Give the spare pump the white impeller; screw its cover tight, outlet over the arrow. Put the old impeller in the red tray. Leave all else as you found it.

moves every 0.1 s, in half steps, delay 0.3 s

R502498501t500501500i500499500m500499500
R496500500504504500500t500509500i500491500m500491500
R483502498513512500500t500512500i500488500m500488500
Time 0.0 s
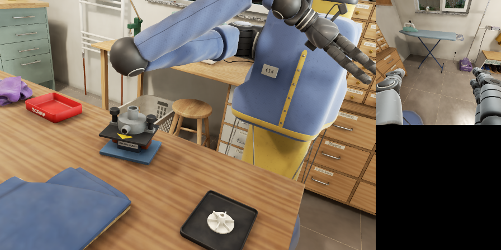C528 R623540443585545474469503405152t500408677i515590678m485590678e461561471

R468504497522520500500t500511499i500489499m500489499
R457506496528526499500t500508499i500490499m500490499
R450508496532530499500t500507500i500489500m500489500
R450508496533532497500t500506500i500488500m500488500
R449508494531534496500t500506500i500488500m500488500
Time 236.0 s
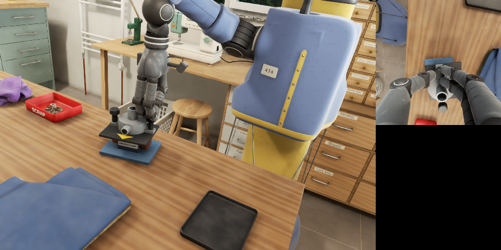C528 R484586429500600499452499412010t500483677i515515678m485515678e446488530

R502480501502454501500
R502488501500426500500t500499500
R499494502500408500500m500501500e503490506
R499498502501404498500t500498501i500499500m500502501
R500496500501404498500e508486502
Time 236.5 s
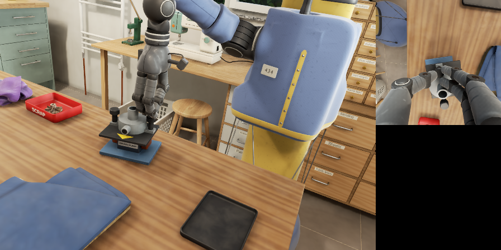C528 R484583429500600500473500404006t500486676i515516678m485513677e446487530

R501498498500404500500
R501496498500404500500
R501496498500404500500e509488500
R501498498500404500500
R503498499500402500500e509486500
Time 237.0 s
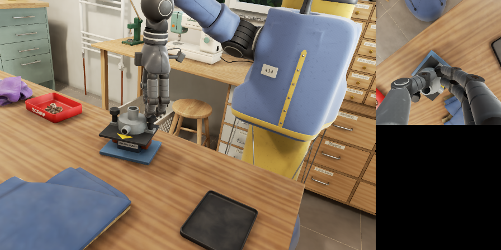C528 R483583429500600500557500418009t500484677i515515678m485515678e448483531

R501498498500400500500
R501496498500400500500e509486500
R503496499500400500500
R503498499500400500500e512484499
R504498497500400500500
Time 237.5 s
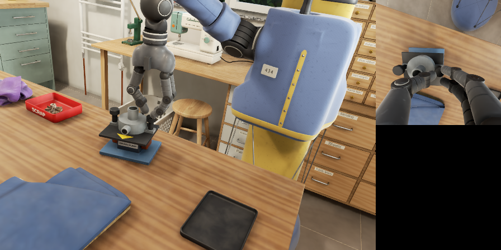C528 R483583428500600500600500494009t500484677i515515678m485515678e451479531

R505496498500400500500e514482498
R505496498500398500500
R504496500500398500500
R504498500500400500500e514482498
R504498500500400500500
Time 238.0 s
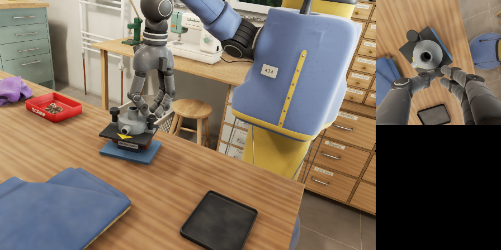C528 R483583428500600500565500576009t500484677i515515678m485515678e455473531

R506496501500398500500
R504496500500400500500e516482499
R504498502500400500500
R505498503500400500500
R505496503501400498500e518480500
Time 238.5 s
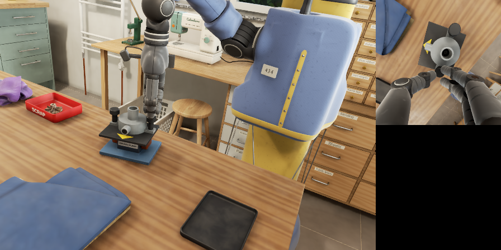C528 R484583428500600500479500598009t500484677i515515678m485515678e459468531

R505498503501398498500
R505496503500398500500
R503496504500400500500e520480501
R503496504500400500500
R503498504500400500500
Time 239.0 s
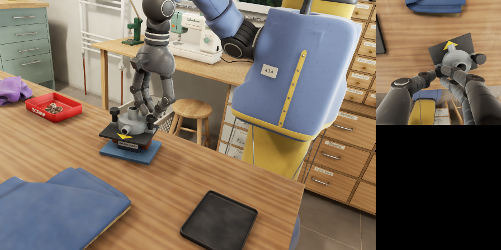C528 R485583428500600500409500542009t500484677i515515678m485515678e464462532

R503498504500400500500e521478500
R502498501500420500500
R502496501500460500500
hold
R502498501500500500500
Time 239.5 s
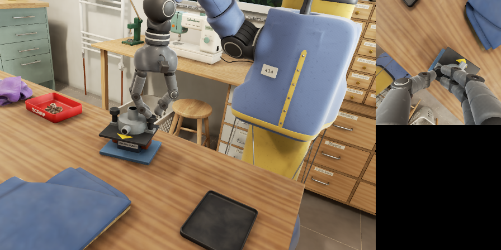C528 R485583429500600500409500458009t500484677i515515678m485515678e471456532

hold
R504504500
R504514502e481522492
R502516501500522500500e471532491
R503508499500560500500e470532493
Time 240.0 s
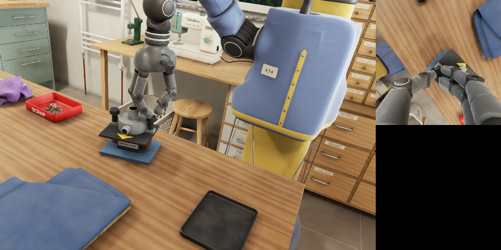C528 R485584429500600500411500454009t500484677i515515678m485515678e471456532

R504504497500588500500i500501500e474530493
R503504499500600500500
R501504498500602500500
R501502498499600502500t500500499e473530495
R501502498499600502500
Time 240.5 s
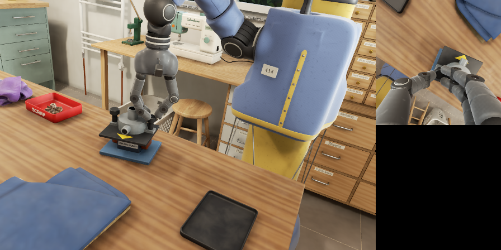C528 R485586428500600500400500506009t500484677i515515678m485516678e465462531

R501502498499602502500m500499499e477526497
R500504500500600500500
R502504501498600499500m500497499e478528500
R500502500498600499500i500502501
R500500500500600500500t500500501
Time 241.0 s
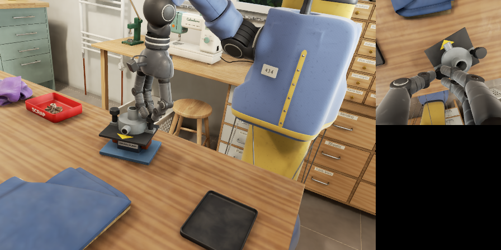C528 R484586428499600500444499583010t500483676i515514678m485517678e459468530

R501500498500602500500m500497500e480526496
R502502501499602502500
R502502501499600502500m500496499
R502502501499600502500m500495499e483524498
R502502501500600500500
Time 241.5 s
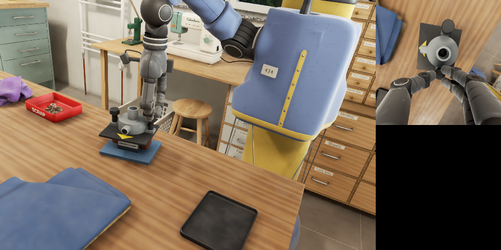C528 R483586428500600500522500598010t500484677i515515678m485517679e456473530

R502502501500600500500e485522499
R502502501499600502500
R502502501499600502500m500495498
R502502501499602502500e485524499
R502502501500602500500
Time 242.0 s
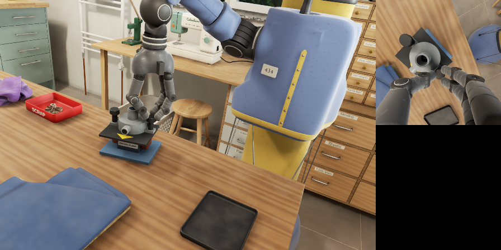C528 R483586428501600500590499544010t500483677i515515678m485516679e452478530

R504502502499600502500e487520500
R503502504499600502500
R503502504500586500500
R504502502500550500500t500501499e494512499
hold
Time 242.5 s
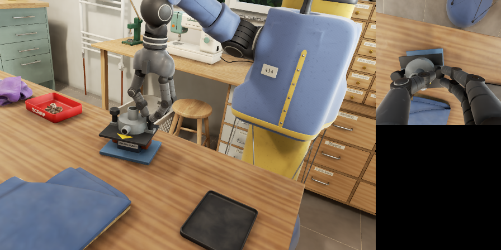C528 R483586429500600500586500448010t500482677i515515678m485514678e448484530

Rt500502499
Rm500497500
R502498501
Rt500503499m500498500
hold
hold
R502498501
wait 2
Rt500503500m500498499
Rt500499500i500504500m500502499
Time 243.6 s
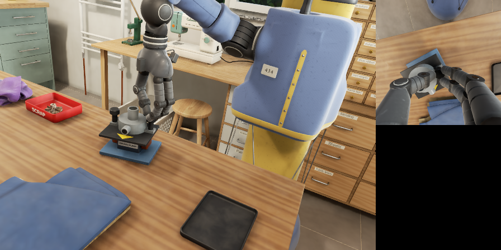C528 R483586429500600500572500431009t500483677i515516678m485515678e448484530

Rt500495500i500508500m500506499
Rt500493499i500509500m500507499
R504498500t500494500m500506500
R504496500t500497500i500501500m500503501
Ri500498500
hold
R502504501m500499500e500500500
R503512499e503496499
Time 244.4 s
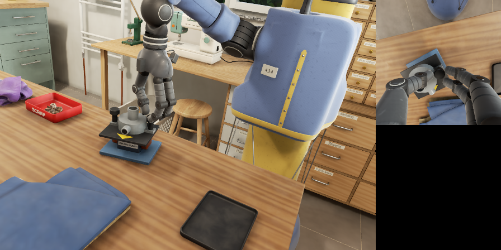C528 R483586429500600500572500431024t500477676i515523678m485522678e448484530

Re501498498
hold
R502498501
hold
Rt500503500i500496500m500497500
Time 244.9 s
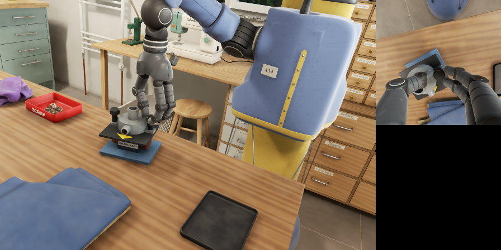C528 R483588429500600500572500431023t500477676i515522678m485522678e448483530

Rt500504500i500495500m500495500
R504498502t500504500i500495500m500495500
Rt500499500i500500499m500495500
Rt500505498i500495498m500497498
Rt500517493i500485494m500488495
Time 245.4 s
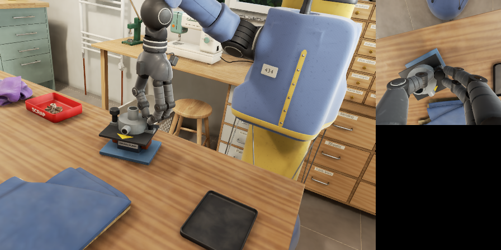C528 R483588429500600500572500431018t500478677i515520679m485518678e448483530

Rt500528487i500477491m500480491
Rt500523490i500481493m500483493
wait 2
R504496502500516500500e512480502
R504498502500532500500e527458505
R504498502499540502500t500523489i500480492m500482493e525462504
R504498502499542502500t500526488i500478491m500480492
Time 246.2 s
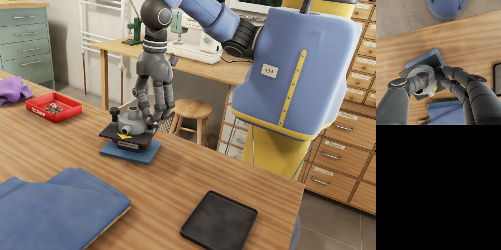C528 R483588429500600500572500430014t500480676i515518678m485517677e449482530

R504498502500542500500t500529485i500476489m500478490e498504499
R504498502500540500500t500530484i500475489m500476489
R504498500500540500500
R504498500500542500500
R504498500500542500500
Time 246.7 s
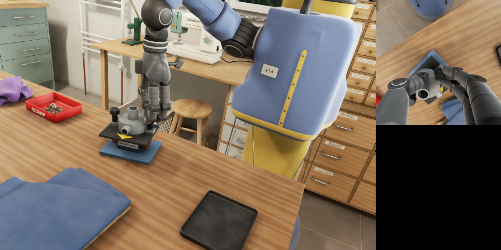C528 R483588429500600500546500411014t500481676i515518678m485516677e452477531

R504498500499540502500e495508497
R504498500499530502500
R504498500500520500500
R503498499500516500500
R503498499500516500500
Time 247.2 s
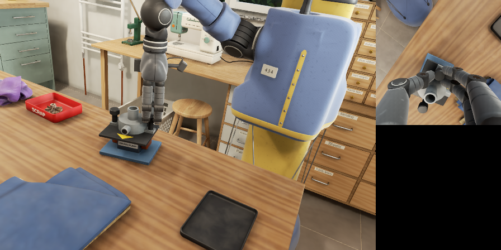C528 R484588429500600500509500400013t500481675i515518678m485516677e451479531

R504498500500514500500
R504498500500514500500
R503498499502516501500
R502498501500500500500
hold
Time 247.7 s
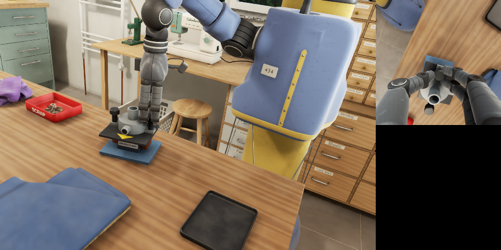C528 R484588429500600500496500400013t500481675i515517678m485516677e450480531

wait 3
Rt500528486i500476490m500478490
Rt500514494i500488496m500489496
Rt500499500i500499500m500500501
Rt500498500i500501500m500501500
R504498502t500498500i500503500m500503500
Rt500498500i500503500
hold
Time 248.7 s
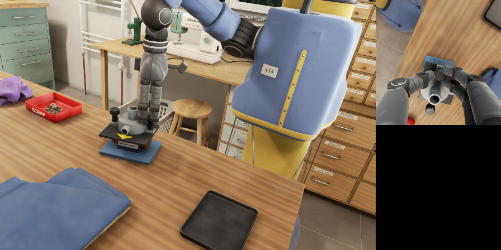C528 R484588429501600499496499400016t500479676i515518678m485517678e450480531

Rm500502500
Rt500501500
R503490499e504492500
R503478499i500500499e513478505
R504464500e522464509
R504456502t500499500i500502500m500501500e524464510
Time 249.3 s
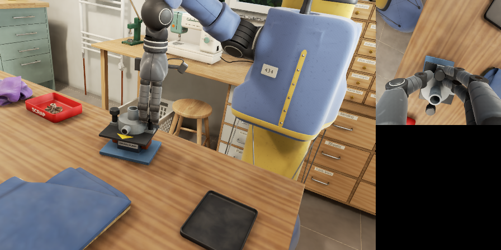C528 R484588429501600500495500400021t500477676i515522678m485521678e450480531

R502462501t500498500m500502500e516476508
Rt500498501
hold
hold
R504492500t500499500i500501500m500501500
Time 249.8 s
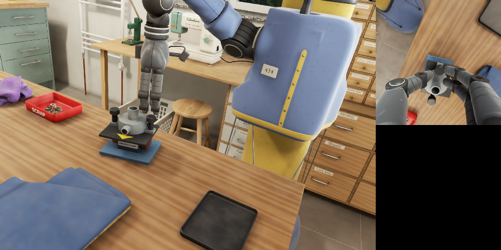C528 R484580429501600499495499400023t500476676i515523678m485522678e455472533

R504474500t500490500i500509500m500510500
R505452503496500503500t500482500i500518500m500518500
R507436508485496510500t500476500i500524500m500524500
R510434516473492517500t500481500i500520500m500520500e497478575
R514450521463490523500e488488591
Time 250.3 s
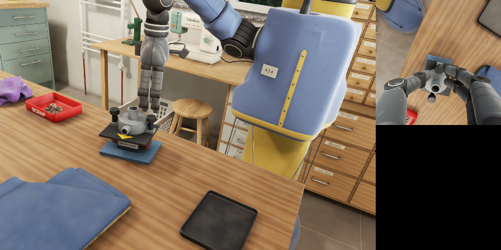C528 R484576429500600499495499400041t500467677i515531678m485531678e456470535

R513468523458490528500e481500592
R514480521458488528500e479510584
R515480519457488530500e481512576
R516480522459488531500e485512567
R516480522459490531500e487510554
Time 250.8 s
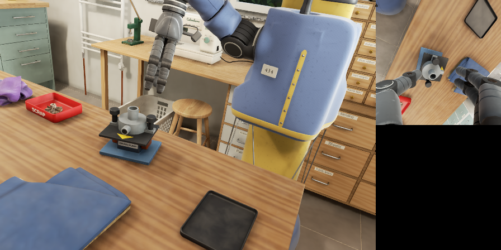C528 R486564433481592467507467406079t500449677i515550678m485550678e454467556

R514480521462492530500e490510540
R513482518465492527500e493508526
R510488512476494519500e494508515
R506494505e495508506
R504498502496500503500
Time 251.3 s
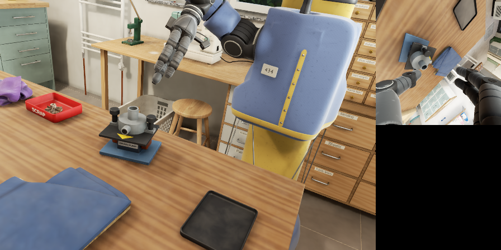C528 R488559438463567435527441424079t500448677i515550678m485550678e453468568

R504496500498500504500
R506496501498498504500e503500504
R519502494498496504500e536458505
R523506490499496502500e579414508
R517502493499498502500e609390516
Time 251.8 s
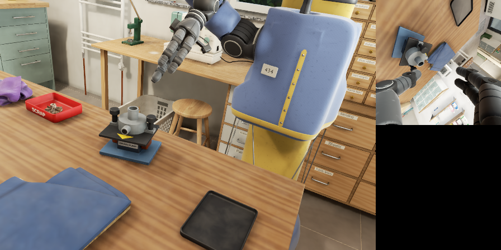C528 R489558438461561431531439428079t500448677i515550678m485550678e453468568

R500494504498500504500e619394531
R482484513496502503500e618408542
R482484513496504500500e576444535
R492490507498502499500e524482519
hold
